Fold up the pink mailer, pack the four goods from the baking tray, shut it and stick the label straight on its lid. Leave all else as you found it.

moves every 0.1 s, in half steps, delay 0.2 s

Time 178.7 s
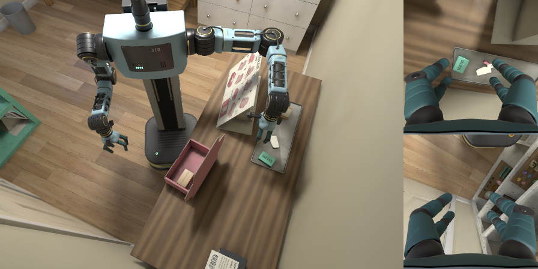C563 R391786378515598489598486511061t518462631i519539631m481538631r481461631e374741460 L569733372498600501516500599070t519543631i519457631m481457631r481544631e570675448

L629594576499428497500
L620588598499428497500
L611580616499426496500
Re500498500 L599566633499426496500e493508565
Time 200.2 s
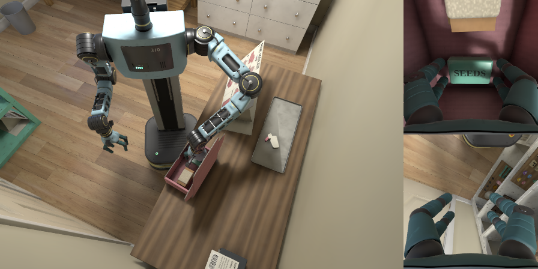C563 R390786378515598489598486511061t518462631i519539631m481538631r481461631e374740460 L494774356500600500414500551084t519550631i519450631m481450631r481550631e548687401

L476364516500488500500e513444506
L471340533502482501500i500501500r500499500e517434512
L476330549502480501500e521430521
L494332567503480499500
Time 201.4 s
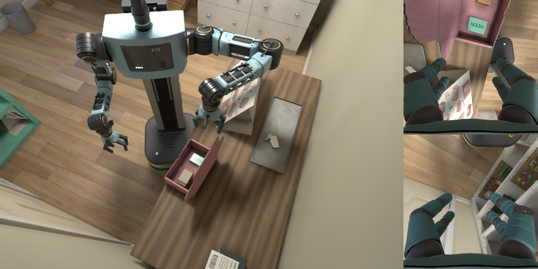C563 R390786378515598489598486511061t518462631i519539631m481538631r481461631e374740460 L510718374499600499404500529082t519549631i519451631m481451631r481549631e565669427

L674566512501478496500
L667578516501478496500
L661590521501480496500
L657598528499480497500
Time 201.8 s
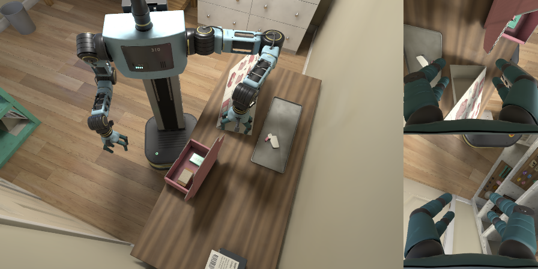C563 R390786378515598489598486511061t518462631i519539631m481538631r481461631e374740460 L538724375498600500402498518082t519549631i519451631m481451631r481549631e570674445

L653606533499480497500
L648610537499480497500
L641614537499480496500
L627608531499482496500
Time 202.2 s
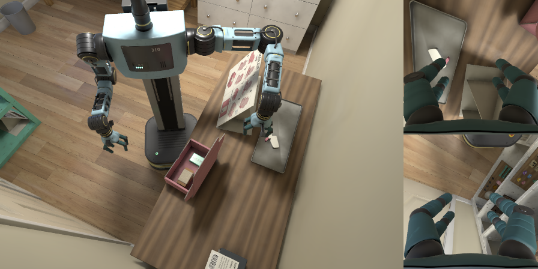C563 R391786378515598489598486511061t518462631i519539631m481538631r481461631e374740460 L564739378498600500400498507082t519549631i519451631m481451631r481549631e570676454

L610594524499484496500
L575562515
hold
L515510505
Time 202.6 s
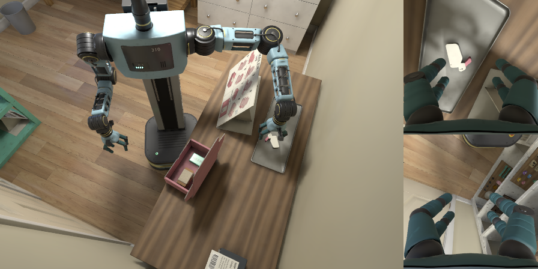C563 R391786378515598489598486511061t518462631i519539631m481538631r481461631e374740460 L585757382498600501400498497082t519549631i519451631m481451631r481549631e570677453

L503502503499498497500
hold
L499500502
L499512502m500499500
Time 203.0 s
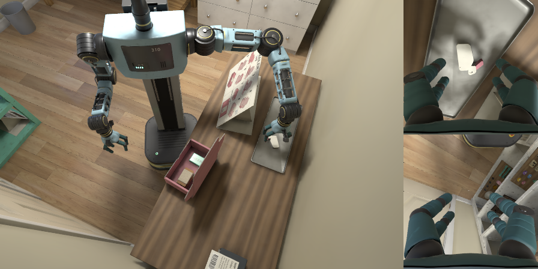C563 R390786378515598489598486511061t518462631i519539631m481538631r481461631e374740460 L590761383499600500400500495082t519549631i519451631m481451631r481549631e570678451

L497534503500496500500
L497556503500494500500
L497568503500492500500
L499566504500492500500
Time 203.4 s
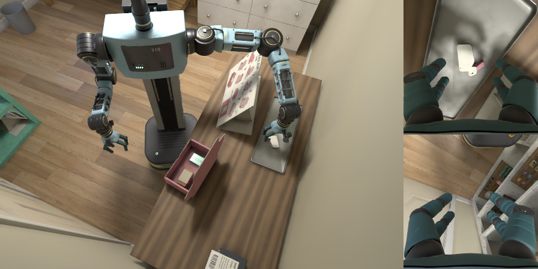C563 R391786378515598489598486511061t518462631i519539631m481538631r481461631e374740460 L590763383500600500400500494082t519549631i519451631m481451631r481549631e570678451

L497556503498492499500
L497540501t500494500i500505500m500505500r500495500
L497522501499496497500
Lt500494500i500505500m500505500r500495500
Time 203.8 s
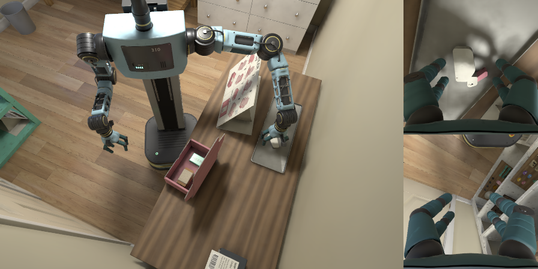C563 R391786378515598489598486511061t518462631i519539631m481538631r481461631e374740460 L590774383499600500401499489082t519549631i519451631m481451631r481549631e570680446

Lt500494500i500505500m500505500r500495500
Lt500494500i500505500m500505500r500495500
L499500502t500494500i500505500m500505500r500495500
Lt500495500i500505500m500505500r500495500
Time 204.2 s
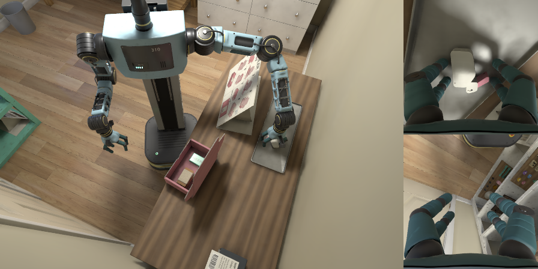C563 R390786378515598489598486511061t518462631i519539631m481538631r481461631e374740460 L590776383500600500401500487070t519542631i519456631m481455631r481545631e569681445

Lt500495500i500505500m500505500r500495500
Lt500495500i500505500m500505500r500495500
Lt500495500i500505500m500505500r500495500
Lt500495500i500505500m500505500r500495500
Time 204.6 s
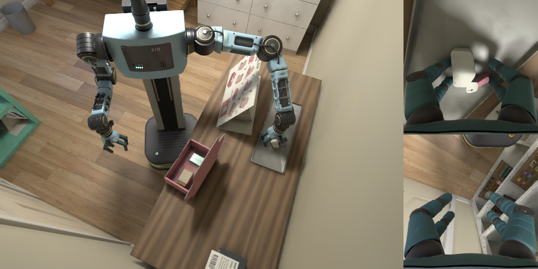C563 R390786378515598489598486511061t518462631i519539631m481538631r481461631e374740460 L590776383500600500401500487059t519536631i519460631m481460631r481540631e569681445

Lt500495500i500505500m500505500r500495500
Lt500495500i500505500m500501500r500500501
Lt500496500i500505500m500499500r500501500
Lt500496500i500505500
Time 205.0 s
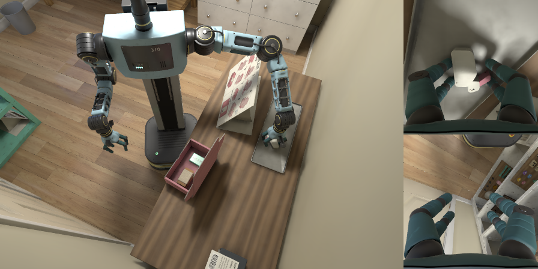C563 R390786378515598489598486511061t518462631i519539631m481538631r481461631e374740460 L590776383500600500401500487050t519530631i519465631m481464631r481536631e569681445

Lt500496500i500505500
Lt500496500i500500501
Lt500496500i500499500
Lt500496500
